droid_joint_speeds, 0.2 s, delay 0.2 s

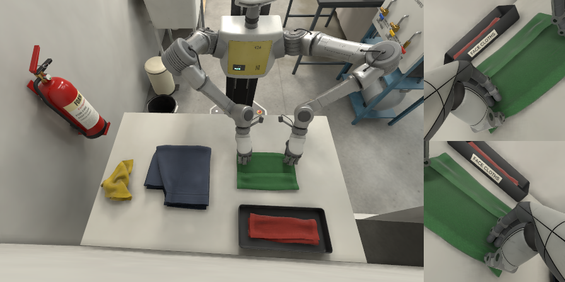R joints 116 37 -126 118 47 -48 124, 628 -10 18, 2 0 -100, 100 9 3, 18, tips 16 33 134, 25 67 136, 7 68 135, -11 69 131. L joints 101 67 -118 127 38 -49 100, 623 192 18, 3 0 -100, -99 12 -3, 20, tips 16 -32 134, 25 -68 136, 7 -68 135, -12 -67 132. Torso joints 555. Base. Camera 1043 -111 919, -48 -6 -87, -6 100 -4

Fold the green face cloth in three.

[-0.01, -0.01, 0.00, -0.04, 0.02, 0.02, -0.03, 0.97, 0.002, 0.010, 0.000, 0.000, -0.023, 0.000, 0.000, -0.016, 0.000, 0.000, -0.016, 0.000, 0.01, -0.02, 0.01, -0.04, 0.03, 0.02, -0.02, 0.95, 0.002, -0.014, 0.000, 0.001, 0.018, 0.001, 0.000, 0.017, 0.000, 0.000, 0.019, 0.000, 0.000, 0.000, 0.000, 0.00]
